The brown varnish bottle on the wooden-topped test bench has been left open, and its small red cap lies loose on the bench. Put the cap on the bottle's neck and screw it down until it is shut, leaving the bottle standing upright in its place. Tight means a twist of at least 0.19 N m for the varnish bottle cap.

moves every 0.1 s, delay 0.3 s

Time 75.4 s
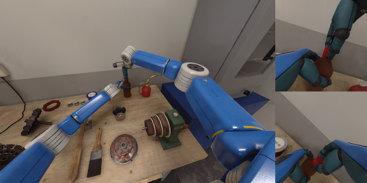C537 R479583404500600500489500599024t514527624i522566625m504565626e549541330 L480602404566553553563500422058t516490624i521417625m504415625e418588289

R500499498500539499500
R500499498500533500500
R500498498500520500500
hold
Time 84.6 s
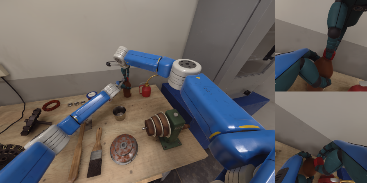C537 R479583404500600500522500598022t509528624i523563625m505566626e541538329 L480602404566553553562500422058t514490624i521418625m505415625e418588289

hold
Rt516531488 Lt505466493
hold
hold
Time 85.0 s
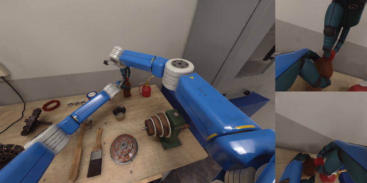C537 R479583404500600501528500596022t510527624i523563625m505566626e541538329 L480602404567553552562500421058t514490624i521418625m505415626e418588289

Rt510521494i498487496m500492497 Lt504477497i499515498m500508499
R500497498t502505499i499497499m500498499 Lt501495500i500504500m500502500
Rt500498500i500501500m500502500 Lt500502500i500498500m500498500
Rt500497500i500504500m500504500 Lt500503500i500496500m500496500
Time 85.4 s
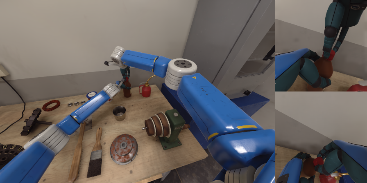C537 R479583404500600500526500597023t511527624i523563625m505566626e541538329 L480602404567553552562500421058t514490624i521417625m505415626e418588289

Rt502494500i500507500m500506500 Lt500507500i500493500m500493500
R500496498t504485499i500518499m500514499 L498498497t501517500i500483500m500484500
R500488498t504488500i499515500 L492495491t501514500i500487500m500489500
R501477496t503493500i498509500m500507500 L484491485t501507500i499493500m500495500
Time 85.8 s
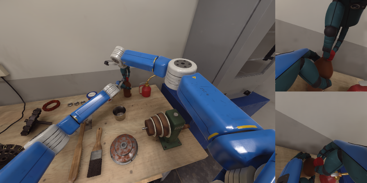C537 R479583403500600500527500596029t510524624i523566626m505569626e541538329 L480602404566553553562500422065t514493624i522414625m505412626e418588289

R501464491 L474483478t500499500
R500458485t501501500i499499500 L470476474t500498500
R501462483 L475473478i500501500e471491488
R501472484 L485476485
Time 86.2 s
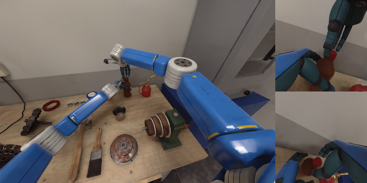C537 R479578403499600500527500596054t514512624i522581626m505581625e541534328 L476600400566553553562500422091t515507624i521401626m505400626e412589286

R501485490 L494485493
hold
Lm500500499
R501499500
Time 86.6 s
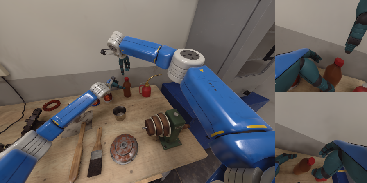C537 R479565398500600500527500596053t515513624i521581626m505581625e543528328 L468591394566553553562500422088t515505624i521402626m505401626e403586283

L500498499
hold
hold
hold
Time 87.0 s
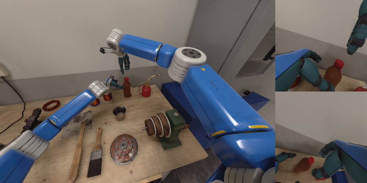C537 R479564397500600500527500596053t515513624i521581626m505581626e543528327 L467591393566553553562500422088t515505624i521402626m505401625e403586282

hold
hold
hold
hold
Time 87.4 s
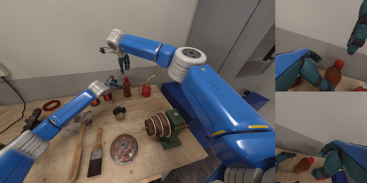C537 R479564397500600500527500596053t515513624i521581626m505581626e543528327 L467591393566553553562500422088t515505624i521402626m505401625e403586282

hold
hold
hold
hold
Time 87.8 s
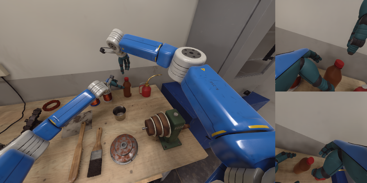C537 R479564397500600500527500596053t515513624i521581626m505581626e543528327 L467591393566553553562500422088t515505624i521402626m505401625e403586283

done
